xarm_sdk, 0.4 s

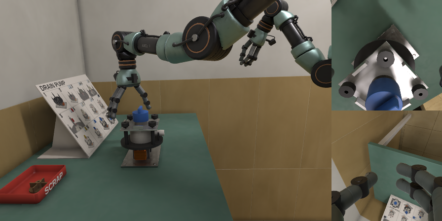R 506 -232 311, 54 0 -84, -68 58 -44, 24, tips 0 -21 145, 12 20 146, -12 20 146. L 646 296 159, 0 -1 -100, -1 -100 1, 126, tips 0 79 143, 12 -79 143, -12 -78 144. Base. Camera -8 730 349, 71 -66 -24, -68 -73 -3
right.set_servo_cartesian([505.7, -232.1, 311.4, -152.4, 18.3, -121.3])
right.set_gripper_position(160)
right.move_thumb(0.0, -20.9, 145.5)
right.move_index(11.5, 20.3, 146.3)
right.move_middle(-11.5, 19.7, 146.3)
left.set_servo_cartesian([645.6, 296.4, 158.9, 179.5, -0.1, -0.6])
left.set_gripper_position(850)
left.move_thumb(0.0, 79.3, 143.3)
left.move_index(11.5, -78.7, 143.5)
left.move_middle(-11.5, -78.2, 143.6)
base.move(0.0, 0.0, 0.0)

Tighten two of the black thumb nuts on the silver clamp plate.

right.set_servo_cartesian([505.5, -232.1, 311.5, -152.4, 18.3, -121.3])
right.move_thumb(0.0, -21.6, 145.3)
right.move_index(11.5, 20.6, 146.2)
right.move_middle(-11.5, 20.1, 146.4)
left.set_servo_cartesian([638.8, 296.8, 158.8, 179.5, 0.0, -0.7])
left.set_gripper_position(849)
left.move_thumb(0.0, 83.2, 140.8)
left.move_index(11.5, -82.9, 141.4)
left.move_middle(-11.5, -82.3, 141.5)
base.move(0.2, 0.0, 0.0)
